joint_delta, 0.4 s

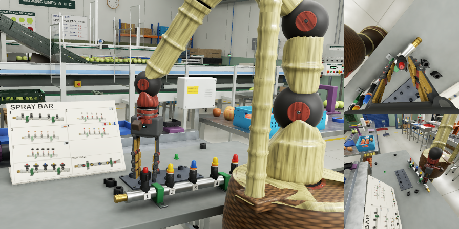R joints -43 1 38 109 0 32 87, 347 295 957, -1 0 -100, 71 71 -1, 43. Torso joints 265. Base. Camera -601 763 1337, 85 -50 -18, -50 -87 4

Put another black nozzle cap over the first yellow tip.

R500488491504499518501500 B500500500
